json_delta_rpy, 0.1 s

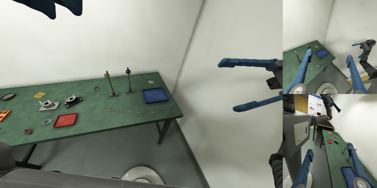R 329 -227 1261, -1 98 -22, 90 11 43, 124. L 309 170 1422, 69 -56 -46, -58 -81 11, 124. Camera 101 7 1429, 70 6 -71, 9 -100 0

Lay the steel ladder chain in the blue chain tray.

{"right": {"position": {"x": 0.0, "y": 0.0, "z": -0.1}}, "left": {"position": {"x": -0.1, "y": 0.0, "z": 0.0}, "grip": 0.68}}
